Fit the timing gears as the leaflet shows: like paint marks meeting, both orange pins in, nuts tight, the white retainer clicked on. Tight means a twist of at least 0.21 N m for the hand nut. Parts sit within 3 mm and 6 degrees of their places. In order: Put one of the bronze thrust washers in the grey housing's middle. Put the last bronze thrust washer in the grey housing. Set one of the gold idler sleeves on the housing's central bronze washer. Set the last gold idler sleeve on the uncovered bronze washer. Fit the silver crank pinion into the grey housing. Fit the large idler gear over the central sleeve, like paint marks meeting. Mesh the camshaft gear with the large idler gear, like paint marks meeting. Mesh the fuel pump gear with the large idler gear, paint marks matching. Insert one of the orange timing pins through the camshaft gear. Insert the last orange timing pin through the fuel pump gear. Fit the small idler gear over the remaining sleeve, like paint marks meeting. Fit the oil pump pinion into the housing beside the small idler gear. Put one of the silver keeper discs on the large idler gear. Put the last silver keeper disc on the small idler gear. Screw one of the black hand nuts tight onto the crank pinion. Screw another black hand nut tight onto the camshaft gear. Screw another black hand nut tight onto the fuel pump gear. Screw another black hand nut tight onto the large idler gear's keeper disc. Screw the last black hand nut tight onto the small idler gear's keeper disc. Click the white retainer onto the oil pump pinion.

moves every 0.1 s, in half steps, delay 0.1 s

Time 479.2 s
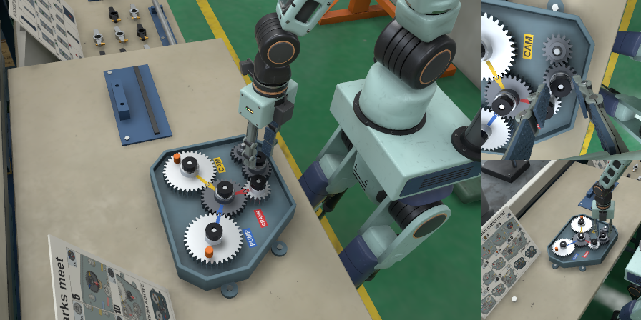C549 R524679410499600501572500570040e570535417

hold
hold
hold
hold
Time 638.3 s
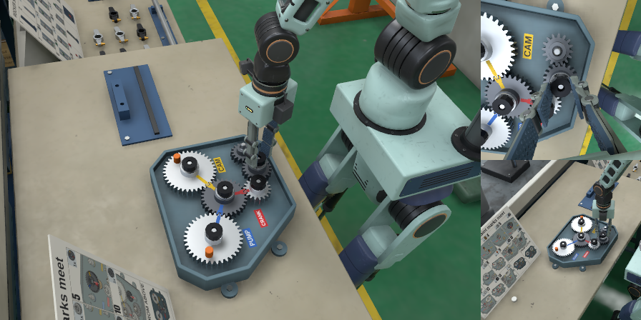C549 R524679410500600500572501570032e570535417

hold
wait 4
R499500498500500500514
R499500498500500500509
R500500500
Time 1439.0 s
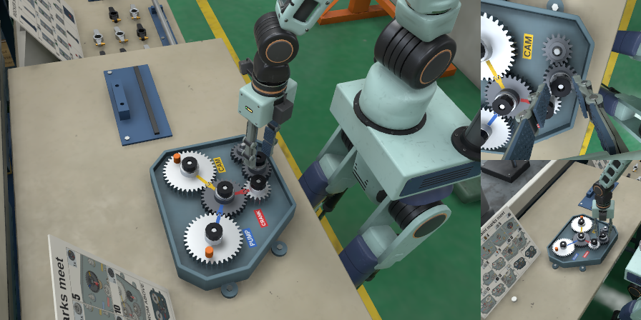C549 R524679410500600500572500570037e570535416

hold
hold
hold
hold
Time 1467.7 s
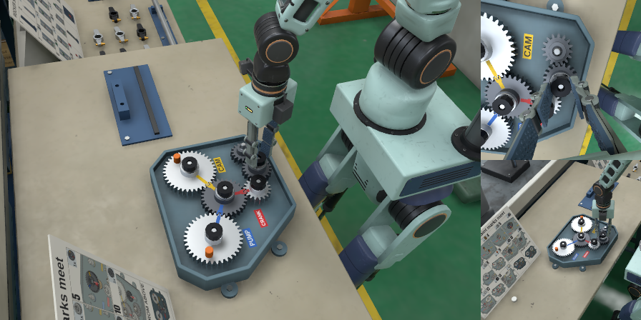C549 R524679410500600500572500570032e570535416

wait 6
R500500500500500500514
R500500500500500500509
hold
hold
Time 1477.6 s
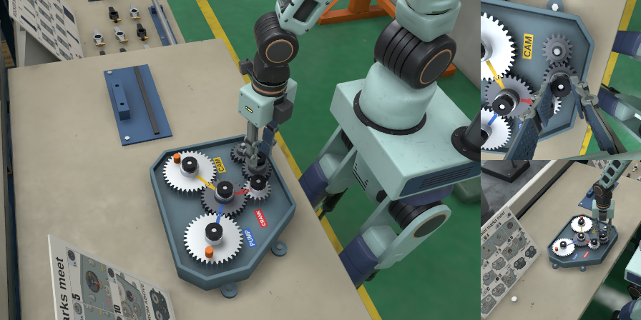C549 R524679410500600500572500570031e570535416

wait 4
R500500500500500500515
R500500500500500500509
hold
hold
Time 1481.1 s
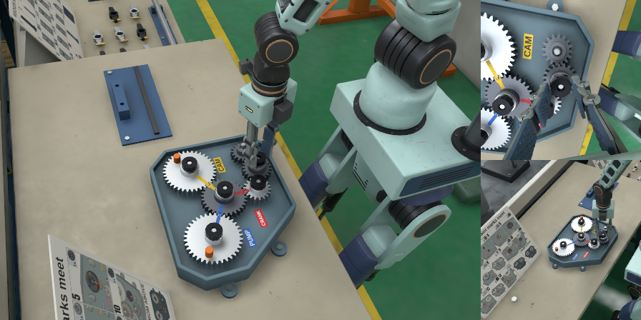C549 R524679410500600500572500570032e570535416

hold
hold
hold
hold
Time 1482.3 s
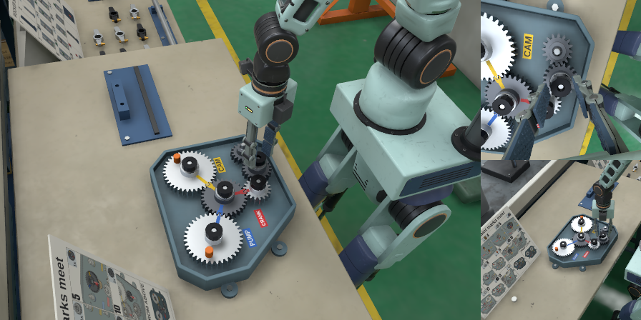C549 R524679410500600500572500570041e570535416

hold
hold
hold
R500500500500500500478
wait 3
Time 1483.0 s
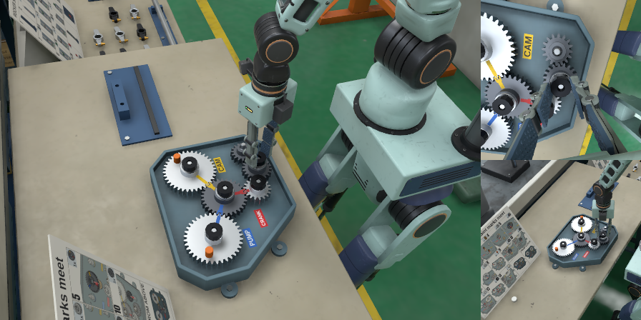C549 R524679410500600500572500570032e570535416

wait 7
R500500500500500500515
R500500500500500500509
hold
hold
hold
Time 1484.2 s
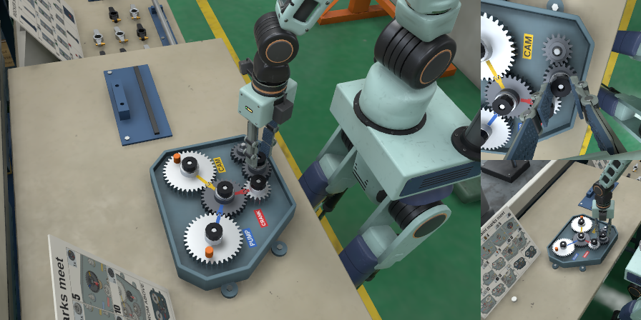C549 R524679410500600500572500570031e570535416

hold
hold
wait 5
R500500500500500500478
hold
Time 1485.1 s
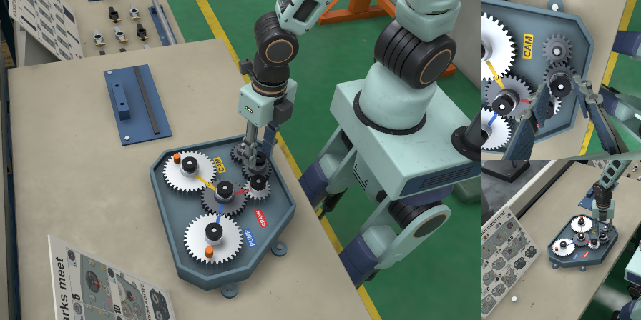C549 R524679410500600500572500570041e570535416

hold
hold
hold
hold
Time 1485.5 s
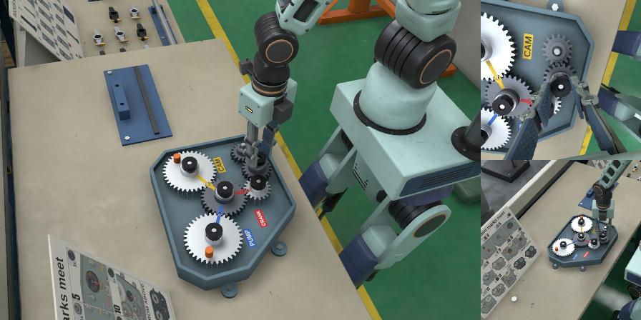C549 R524679410500600500572500570032e570535416

hold
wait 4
R500500500500500500515
R500500500500500500509
hold
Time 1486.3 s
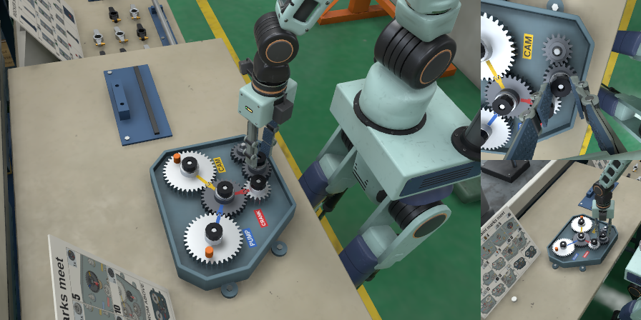C549 R524679410500600500572500570036e570535416

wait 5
R500500500500500500478
hold
hold
hold
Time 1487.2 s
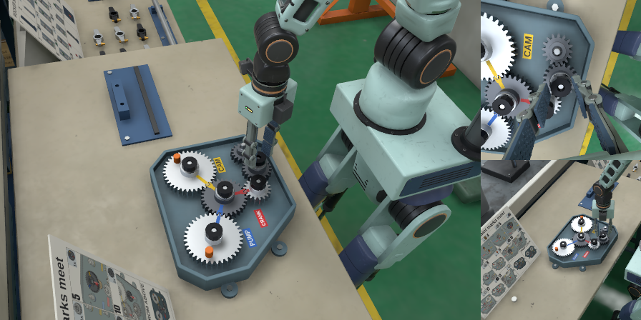C549 R524679410500600500572500570035e570535416

hold
hold
hold
hold
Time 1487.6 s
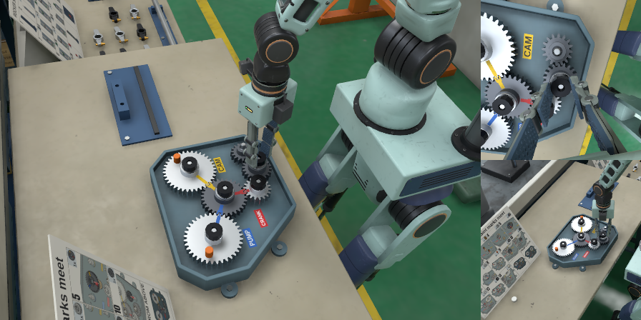C549 R524679410500600500572500570031e570535416

hold
hold
hold
R500500500500500500515
R500500500500500500509
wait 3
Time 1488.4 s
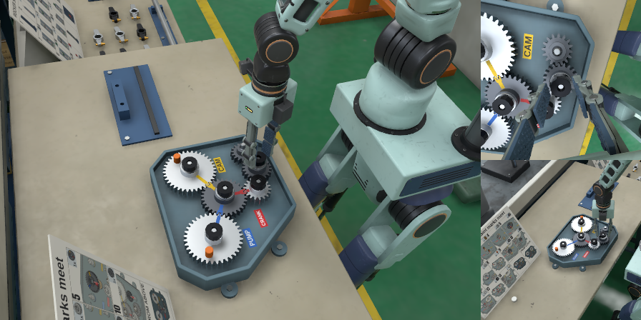C549 R524679410500600500572500570041e570535416

hold
hold
hold
R500500500500500500478
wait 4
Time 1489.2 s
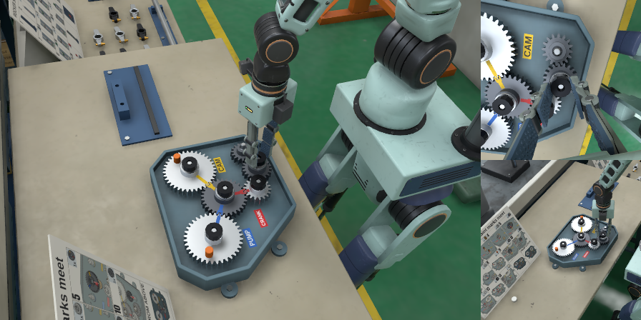C549 R524679410500600500572500570032e570535416

hold
hold
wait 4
R500500500500500500514
R500500500500500500509
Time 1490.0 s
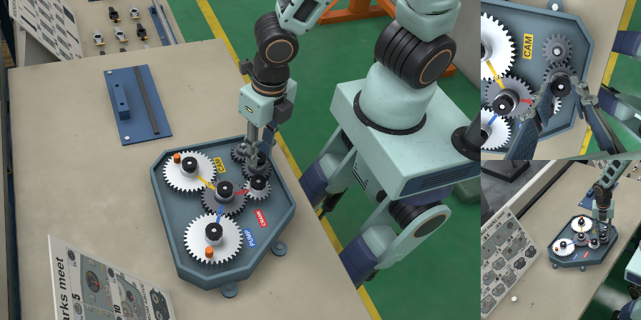C549 R524679410500600500572500570031e570535416

hold
hold
hold
hold
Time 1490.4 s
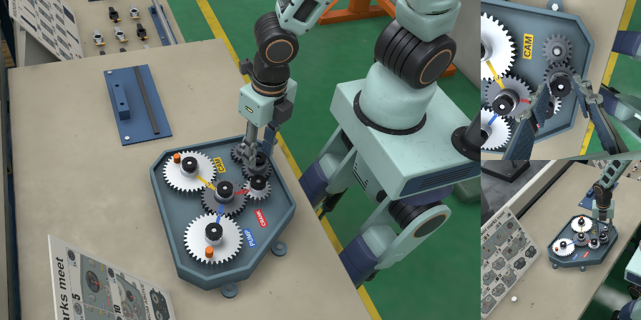C549 R524679410500600500572500570040e570535416

hold
hold
R500500500500500500478
hold
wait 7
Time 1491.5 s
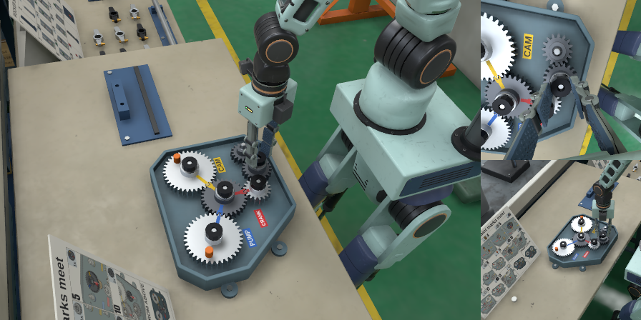C549 R524679410500600500572500570032e570535416

hold
hold
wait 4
R500500500500500500515
R500500500500500500509
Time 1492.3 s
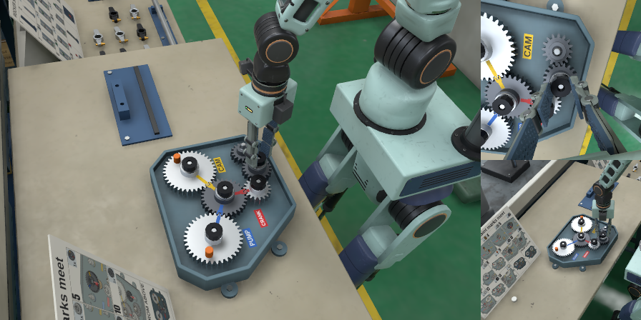C549 R524679410500600500572500570031e570535416

hold
hold
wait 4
R500500500500500500478
hold
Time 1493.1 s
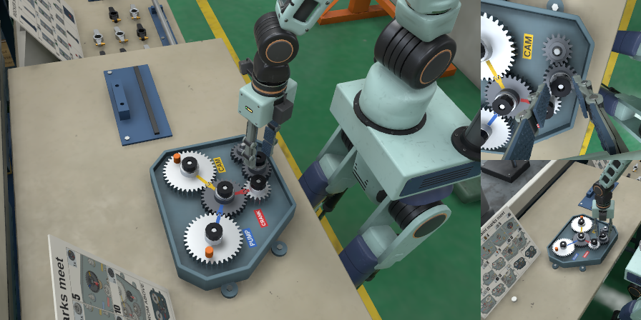C549 R524679410500600500572500570041e570535416

hold
hold
hold
hold
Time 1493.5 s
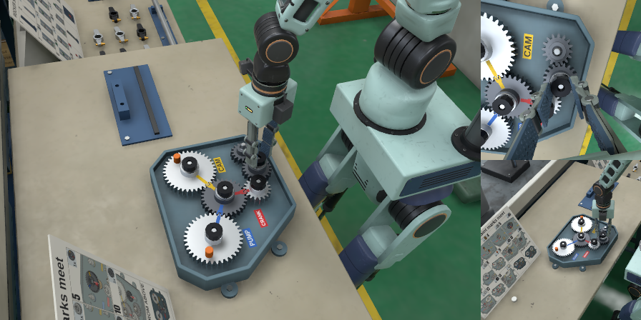C549 R524679410500600500572500570032e570535416

hold
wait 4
R500500500500500500514
R500500500500500500509
hold
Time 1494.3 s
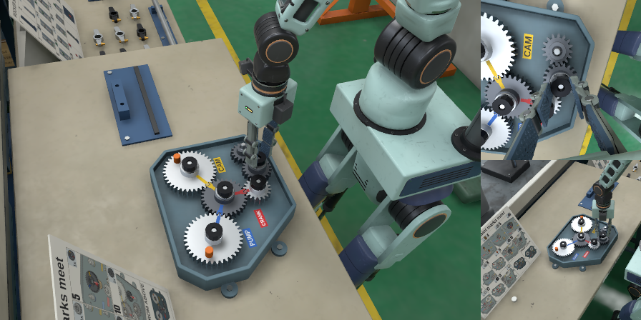C549 R524679410500600500572500570035e570535416

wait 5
R500500500500500500478
hold
hold
hold
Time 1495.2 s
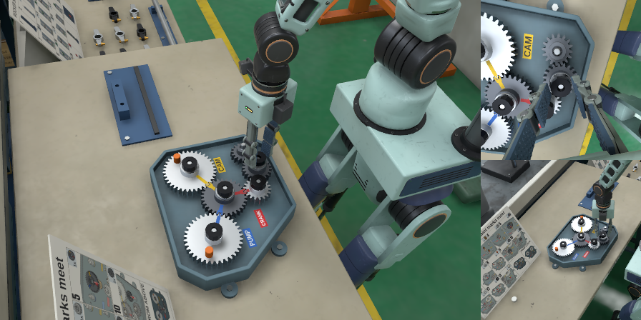C549 R524679410500600500572500570033e570535416

hold
hold
hold
hold
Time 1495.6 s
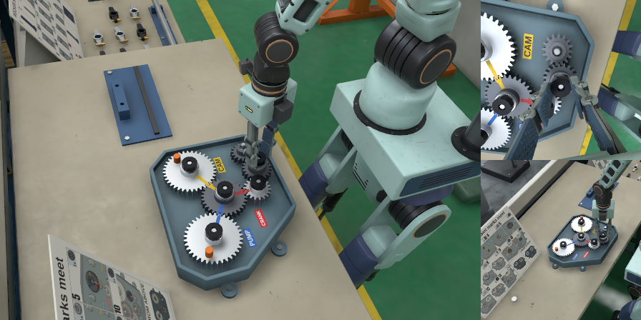C549 R524679410500600500572500570031e570535416

hold
hold
hold
R500500500500500500514
R500500500500500500509
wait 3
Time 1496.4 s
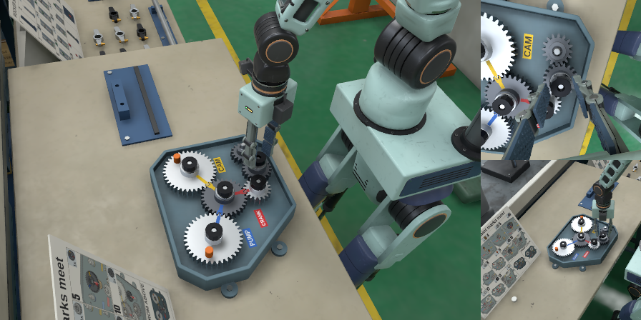C549 R524679410500600500572500570040e570535416

hold
hold
hold
R500500500500500500478
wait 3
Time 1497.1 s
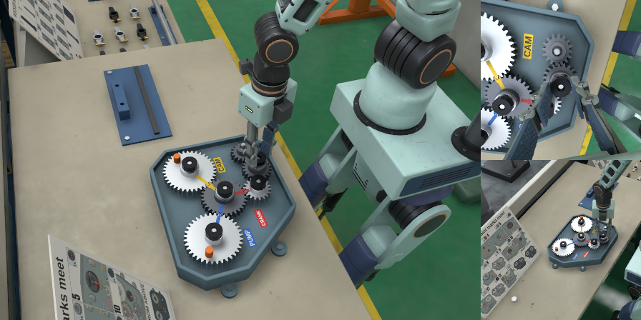C549 R524679410500600500572500570032e570535416

hold
hold
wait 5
R500500500500500500515
R500500500500500500509
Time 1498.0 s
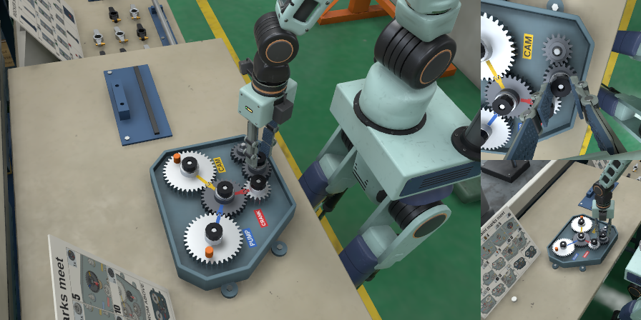C549 R524679410500600500572500570031e570535416

hold
hold
hold
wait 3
R500500500500500500478
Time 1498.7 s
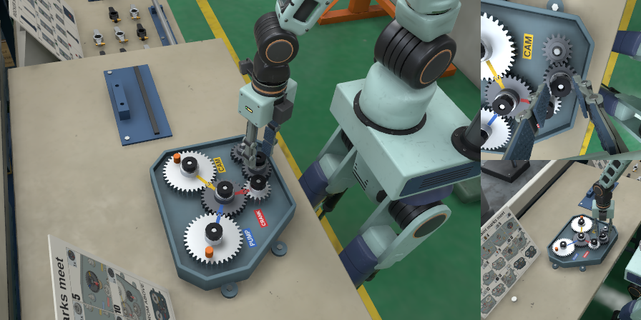C549 R524679410500600500572500570041e570535416

hold
hold
hold
hold
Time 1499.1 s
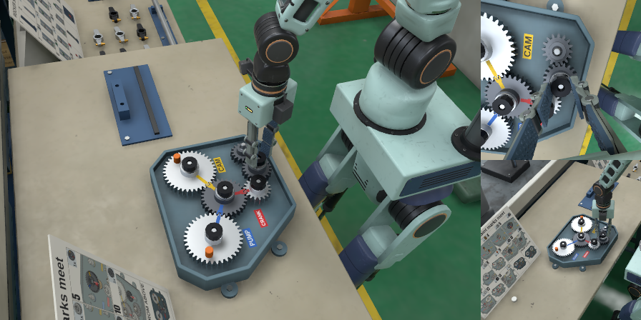C549 R524679410500600500572500570032e570535416

hold
hold
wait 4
R500500500500500500515
R500500500500500500509
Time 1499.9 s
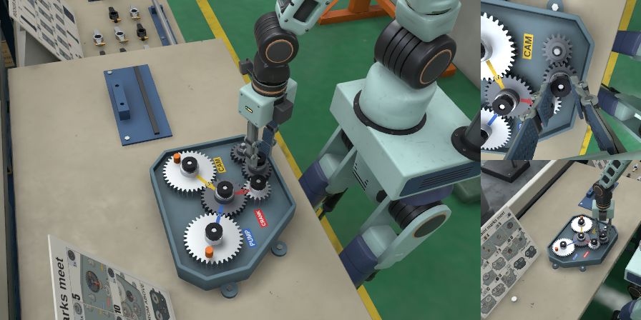C549 R524679410500600500572500570031e570535416

hold
hold
hold
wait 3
R500500500500500500478
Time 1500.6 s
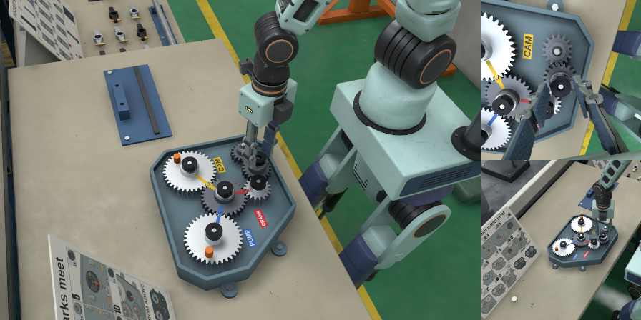C549 R524679410500600500572500570040e570535416

hold
hold
hold
hold
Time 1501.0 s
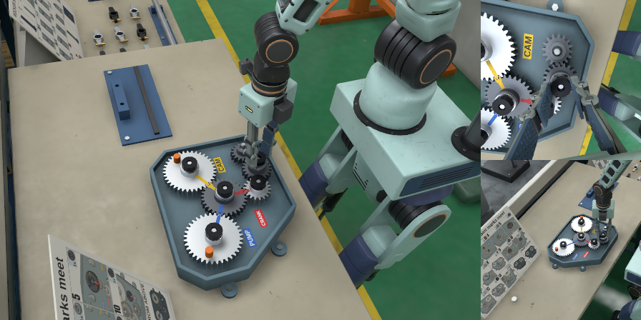C549 R524679410500600500572500570032e570535416

hold
hold
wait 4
R500500500500500500514
R500500500500500500509
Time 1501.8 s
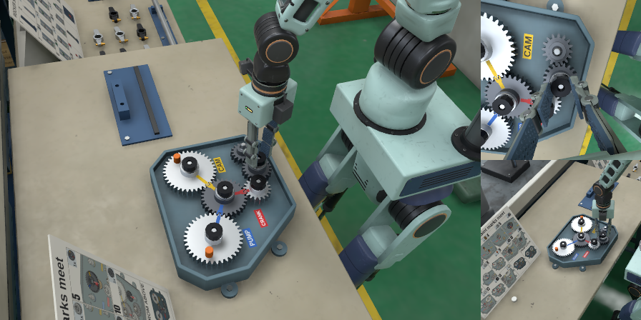C549 R524679410500600500572500570031e570535416

hold
hold
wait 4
R500500500500500500478
hold
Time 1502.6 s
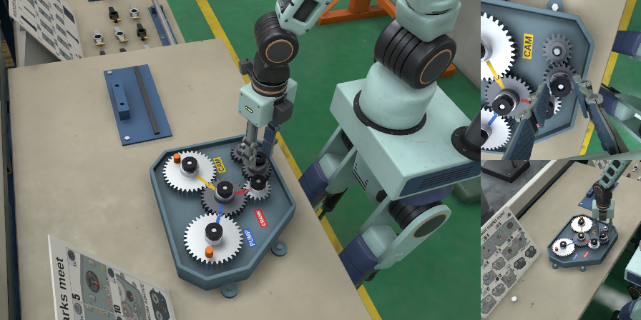C549 R524679410500600500572500570040e570535416

hold
hold
hold
hold
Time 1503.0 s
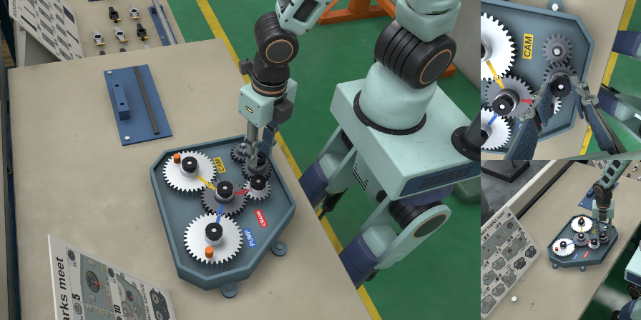C549 R524679410500600500572500570032e570535416

hold
hold
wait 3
R500500500500500500514
R500500500500500500509
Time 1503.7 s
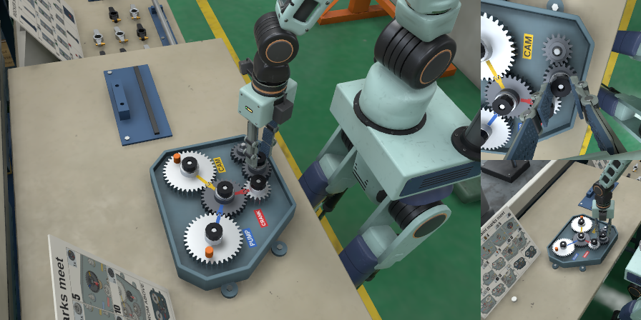C549 R524679410500600500572500570032e570535416

hold
hold
hold
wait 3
R500500500500500500478
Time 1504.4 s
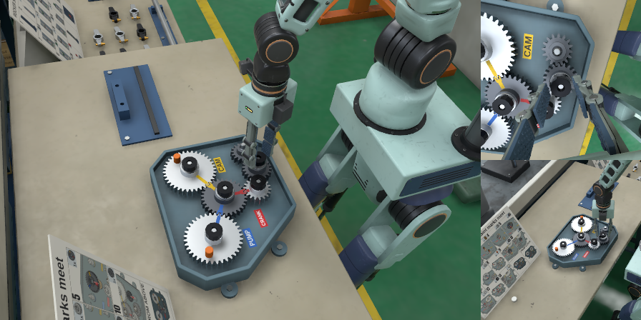C549 R524679410500600500572500570040e570535416

hold
hold
hold
hold
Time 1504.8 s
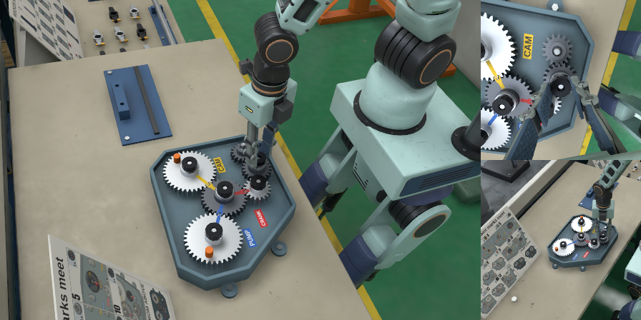C549 R524679410500600500572500570032e570535416

hold
hold
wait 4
R500500500500500500514
R500500500500500500509
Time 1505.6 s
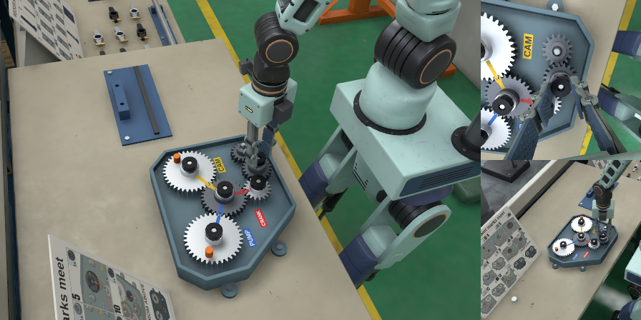C549 R524679410500600500572500570031e570535416

hold
hold
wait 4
R500500500500500500478
hold
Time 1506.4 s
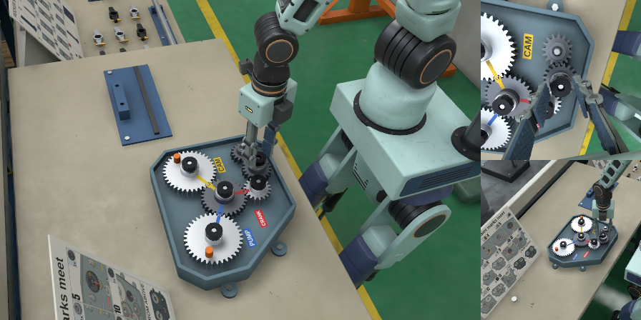C549 R524679410500600500572500570041e570535416

hold
hold
hold
hold
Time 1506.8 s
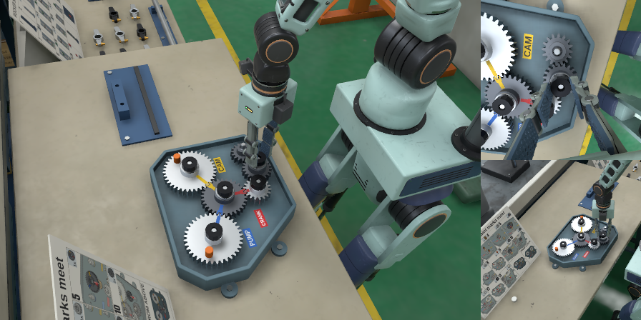C549 R524679410500600500572500570032e570535416

hold
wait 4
R500500500500500500514
R500500500500500500509
hold
